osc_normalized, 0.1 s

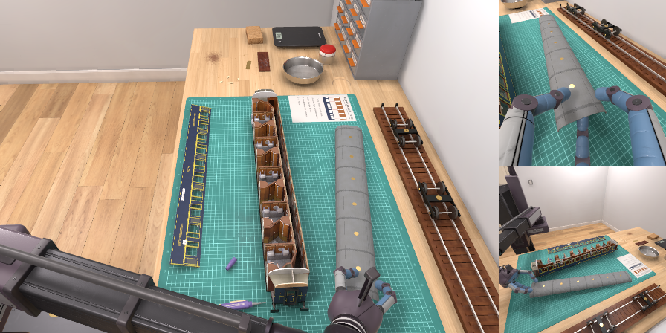R -12 -842 833, 73 -44 -52, -67 -60 -43, 40, tips 0 -28 147, 24 14 146, -24 14 146. Camera -335 -613 1521, 69 -2 -72, -3 -100 0

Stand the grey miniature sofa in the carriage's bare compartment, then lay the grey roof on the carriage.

[0.000, 0.000, 0.000, 0.000, 0.000, 0.000, 0.45, 0.000, 0.000, 0.000, 0.000, 0.000, 0.000, 0.000, 0.000, 0.000]
